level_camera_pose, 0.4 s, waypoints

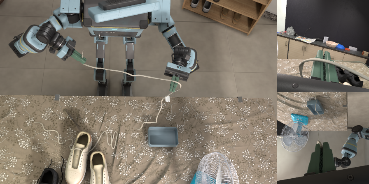R -169 1248 767, 77 58 -29, 14 29 95, 3. L 247 1193 603, -29 -6 -96, -96 0 29, 2. Camera 1694, 7 90 44, 100 -8 0
R458812442577558471514529595003 L562798401471494404404500529002

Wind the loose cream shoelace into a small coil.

R432818439574558465521529593000 L575795404481496402402500519006
